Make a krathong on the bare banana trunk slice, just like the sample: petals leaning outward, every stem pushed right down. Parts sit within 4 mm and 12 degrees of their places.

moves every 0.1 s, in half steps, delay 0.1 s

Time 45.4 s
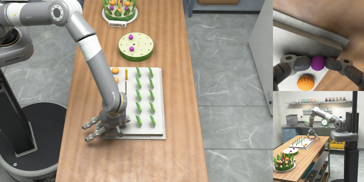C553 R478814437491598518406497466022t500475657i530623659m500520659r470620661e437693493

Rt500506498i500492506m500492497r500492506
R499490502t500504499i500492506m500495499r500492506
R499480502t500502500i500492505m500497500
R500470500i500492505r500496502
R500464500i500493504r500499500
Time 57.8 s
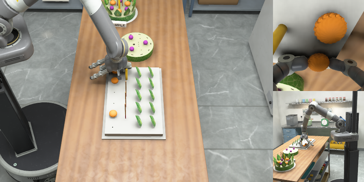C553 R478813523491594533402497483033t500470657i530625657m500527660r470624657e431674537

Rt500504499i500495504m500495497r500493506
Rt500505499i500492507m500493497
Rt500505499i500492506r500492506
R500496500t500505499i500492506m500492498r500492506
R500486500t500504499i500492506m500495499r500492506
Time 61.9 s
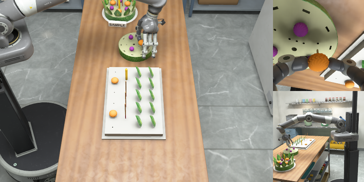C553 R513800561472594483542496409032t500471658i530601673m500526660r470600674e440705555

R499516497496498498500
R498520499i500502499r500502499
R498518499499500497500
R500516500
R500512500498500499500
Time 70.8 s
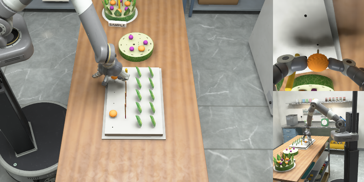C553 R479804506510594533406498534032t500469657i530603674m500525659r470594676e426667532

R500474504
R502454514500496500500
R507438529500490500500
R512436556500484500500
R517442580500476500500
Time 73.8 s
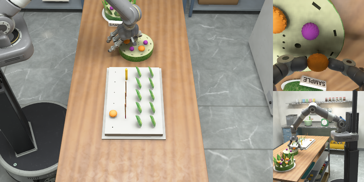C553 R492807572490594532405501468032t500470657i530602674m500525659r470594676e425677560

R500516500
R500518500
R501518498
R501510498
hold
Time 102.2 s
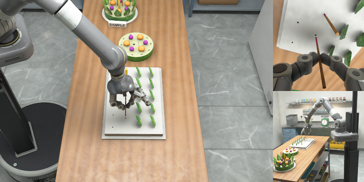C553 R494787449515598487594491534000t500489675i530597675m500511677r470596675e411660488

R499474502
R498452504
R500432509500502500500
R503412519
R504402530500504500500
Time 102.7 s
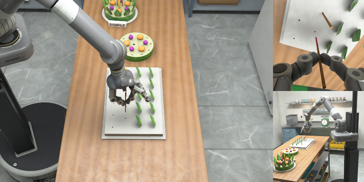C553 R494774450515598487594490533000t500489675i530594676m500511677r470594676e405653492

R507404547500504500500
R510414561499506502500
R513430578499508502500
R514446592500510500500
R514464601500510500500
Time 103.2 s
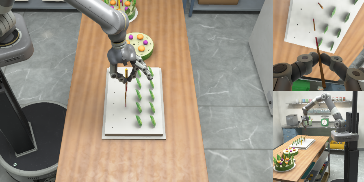C553 R496751467514598485595490528000t500489675i530594676m500511677r470595676e398645504

R514480605500510500500e498492534
R516494606500512500500
R513504607500512500500
R515512608500510500500
R515520608500510500500
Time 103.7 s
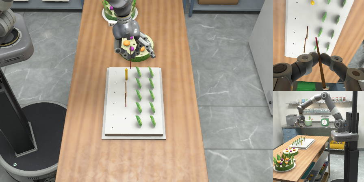C553 R500748496513598483598490517000t500489675i530594676m500511677r470595676e400645515

R514526605500510500500
R513530602500510500500
R513534602501510498500
R514538601501510498500
R515540599500508500500
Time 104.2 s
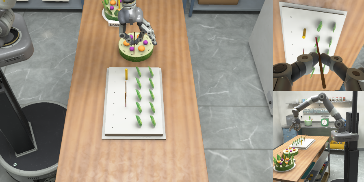C553 R504756524512598482599489507000t500489675i530594676m500511677r470595676e407649525

R513544598500508500500
R513548598499510497500
R512550595499510497500
R511554593501510498500e538542541
R513556589501508498500
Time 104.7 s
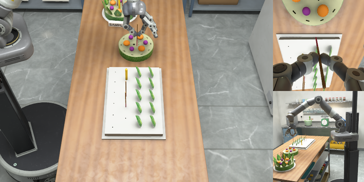C553 R507769551510597480599489498000t500489675i530594676m500511677r470595676e417659538

R512552576501506498500
R509546563500506500500
R503534541
R502524521501502498500
R502510505
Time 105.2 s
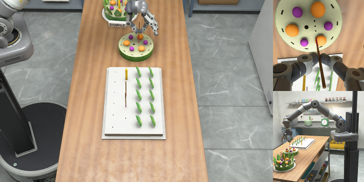C553 R509781568509597478599489492000t500489675i530594676m500511677r470595676e423668546

hold
hold
R500508500
R500516500
R500520500
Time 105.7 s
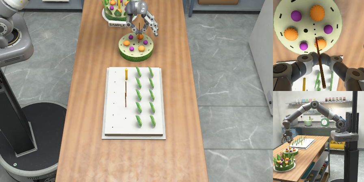C553 R510784569510597479599488492000t500489675i530594676m500511677r470595676e424669547

R499520502
R499516502
R500512500
R500512500
R500512500
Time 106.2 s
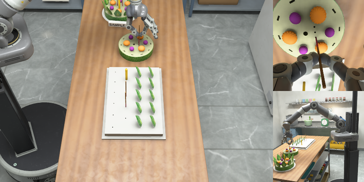C553 R510789569510597479599488492000t500489675i530594676m500511677r470595676e426671548

R500514500
R500518500
R500520500
R500518500
R498512499
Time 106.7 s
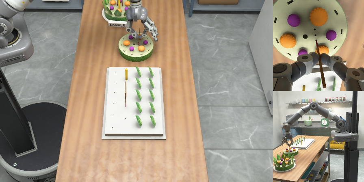C553 R510793569510597479599488492000t500489675i530594676m500511677r470595676e427673548

hold
R500500500
hold
Rt500506498m500489496
R500498500t500502499m500496498
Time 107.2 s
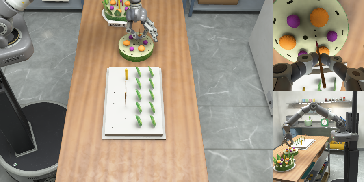C553 R510794569510597479599488492000t500489675i530594676m500511677r470595676e427673548

Rt500499500m500501500
Rt500498500m500502500
Rt500497500m500503500
Rt500496500m500504500
Rt500490500i500514493m500508500r500514493
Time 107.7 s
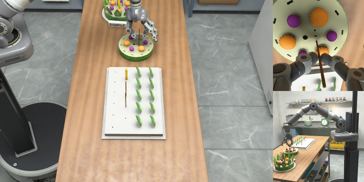C553 R510794569510597479599488492005t500486676i530594676m500515678r470595676e427673548

Ri500517491r500520489
Rt500493500i500517490r500522486
Ri500516489r500516489
Rt500498500i500513490r500511491
Ri500510492r500506495
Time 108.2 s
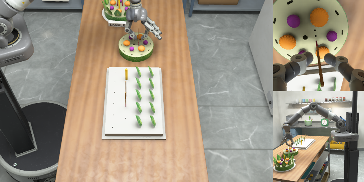C553 R510794569510597479599488492020t500477676i530617664m500521678r470620661e427673548

R500496500i500506495r500502498
R500486500
R500474500r500505496
R498450499
R499426497
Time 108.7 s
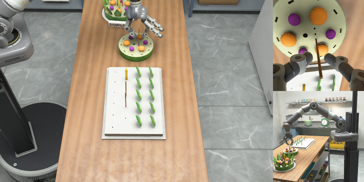C553 R510788569510597479599488492021t500476676i530625657m500521678r470624658e425670548

R498408495
R499398488
R496394479
R493396466e469460471
R492404450499498502500
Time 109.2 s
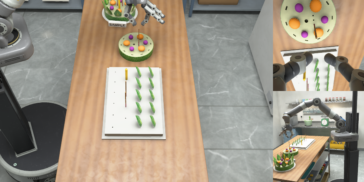C553 R509760564510597479599488492021t500476676i530625657m500521678r470625657e416659542

R488414433
R485434416
R484454405499498502500
R481478395498496504500
R480496392
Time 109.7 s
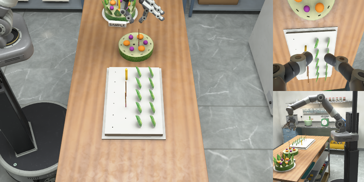C553 R504744541510597479599489495021t500476676i530625657m500521678r470625657e406649532

R481512395499498502500
R481524395499498502500
R481534397499498502500
R482542398499498502500
R482546404500498500500
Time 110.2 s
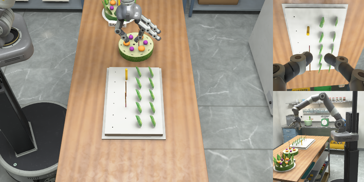C553 R499752512509597479599490497021t500476676i530625657m500521678r470625657e402646522

R483552407500498500500
R482556409499498502500
R483560411499498502500
R487558426500498500500
R489554442
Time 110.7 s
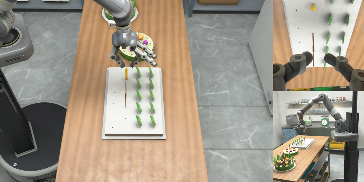C553 R495767488508598480600492499021t500476676i530625657m500521678r470625657e406649513

R493540462
R496526480
R497512492
hold
hold
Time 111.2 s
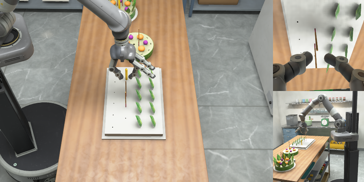C553 R494774482509597479600491500021t500476676i530625657m500521678r470625657e408650511

R500500500500498500500
hold
hold
R500506500
R500516500e507506490
R501532498502500501500
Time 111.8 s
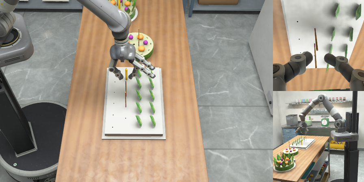C553 R494775482509597479600491500021t500476676i530625657m500521678r470625657e408651510

R502546496504502500500
R501556498
R500558500
R499556502
R499550502
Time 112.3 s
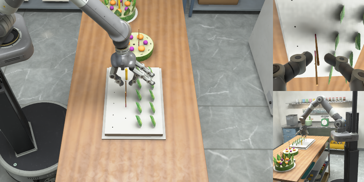C553 R494789482508598481600492499021t500476676i530625657m500521678r470625657e415657508

R500536500
R499522502
R499510502
R498506499
hold
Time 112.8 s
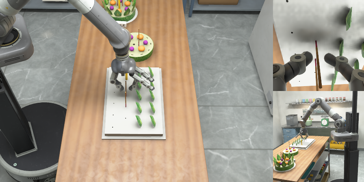C553 R494796482508598481600491499021t500476676i530625657m500521678r470625657e418660508

R500500500
Rt500504500m500496500
hold
Rt500505500m500496500
Rt500505500m500496500
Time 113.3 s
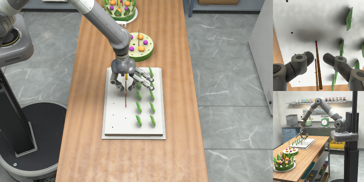C553 R494796482508598481600491499014t500480676i530625657m500518678r470625657e418660508

Rt500504500m500496500
Rt500504500m500496500
Rt500504500m500495500
Rt500504500m500495500
Rt500504500m500495500
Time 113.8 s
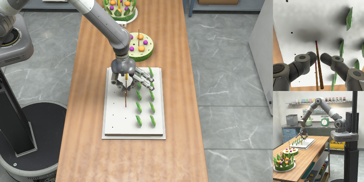C553 R494796482508598481600491499003t500486676i530625657m500512678r470625657e418660508

Rt500499500m500499500
Rt500503498i500498502m500495497r500498502
Rt500506497i500493506m500489495r500494505
Rt500509496i500493506m500486494r500493506
R500492500i500492506r500493506
R500480500t500509497i500492506m500488495r500492506
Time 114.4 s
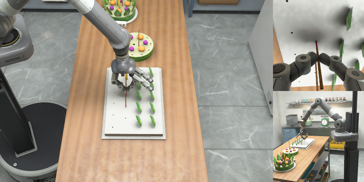C553 R494796482508598481600491499000t500487675i530619662m500509677r470619662e418659508

R500468500i500492506r500492506
R498464499i500492505r500492506
R500468500i500492505r500492505
R499478502i500492505
R500488500i500492505r500497502
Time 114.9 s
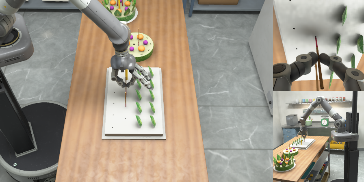C553 R494788482509598481600491499000t500487675i530607670m500510677r470607671e414656508

R500496500i500492504r500495502
hold
hold
R500490504i500496501r500495503
R501480512r500494503
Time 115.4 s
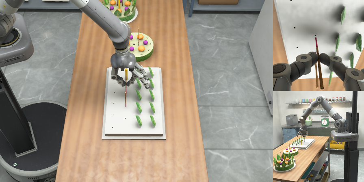C553 R494787482508598481600491499000t500487675i530597675m500510678r470601673e413655508

R505464528
R509452544
R511442562
R513438574
R514436581498500499500
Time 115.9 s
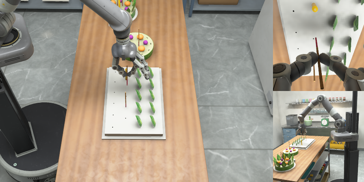C553 R496775494509598481600491500000t500487675i530594676m500510678r470595676e408650515

R516438582
R515440584
R516444586
R515448588
R516450591
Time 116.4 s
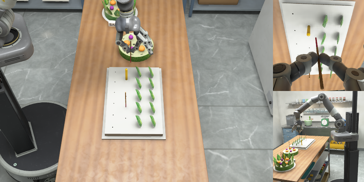C553 R500758517509598480600490500000t500487675i530594676m500510678r470595676e405647524

R515454592
R516460595
R518466596
R517474598
R517486600e525522533
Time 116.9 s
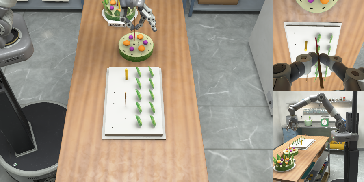C553 R505746543509598480600491500000t500487675i530594676m500510678r470595676e407650534

R517500600498500499500e530528535
R519520590
R515542579
R511566562
R509584544501498498500
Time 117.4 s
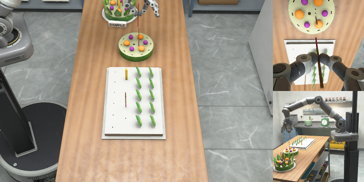C553 R509752568509597479600491499000t500487675i530594676m500510678r470595676e416659544

R505596524
R501598512
R501588503
R500574500
R499552497
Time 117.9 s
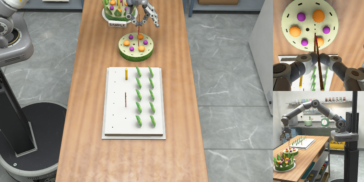C553 R510775573509597479600490500000t500488675i530594676m500510677r470595676e422667548

R499530497
R500514500t500507497m500489495r500499500
R500504500t500504498m500493497
Rt500503499i500503499m500495498r500503499
Ri500505498r500505498
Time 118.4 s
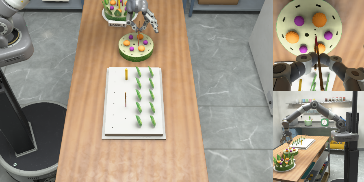C553 R510783573510597480599490500000t500487675i530595676m500510678r470595676e424670549

Ri500506498r500506497
Ri500505498r500504498
R500504500
R500512500499500502500i500502499r500502499
R501518498
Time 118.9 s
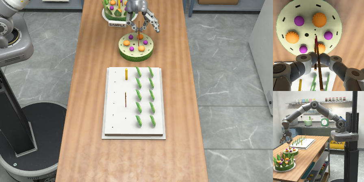C553 R510784573509597479600490500000t500487676i530601673m500510678r470601673e425670549

R501518498499500502500
R500516500
R500514500
R500512500
R500512500
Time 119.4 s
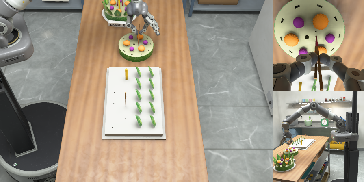C553 R510788573509597479600491500000t500487676i530602673m500510678r470602673e426673549

R500514500
R500518500
R500520500t500503499m500495498
R500520500t500504498i500498501m500493497r500498501
R500514500t500505498i500496502m500492497r500496502
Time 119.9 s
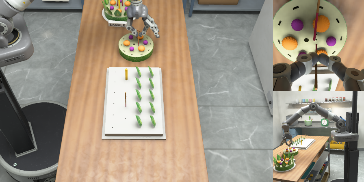C553 R510793573508597479600491500000t500488675i530602673m500508677r470601673e428675550

R499506502t500506497i500495502m500491496r500495502
Rt500507497i500495502m500490495r500496502
R498500499t500508497m500488495r500497501
Rt500502500i500492503m500496499r500492504
Rt500500499i500501500m500499500r500501500
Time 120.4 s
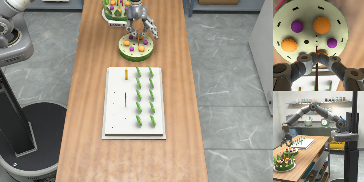C553 R510794573509597479600491500000t500489675i530595676m500508677r470595676e428675550

Rt500500499i500508496r500508496
Rt500501499i500513494r500513494
Ri500511494r500511494
Rt500502500i500508496r500507496
Ri500505497r500504497
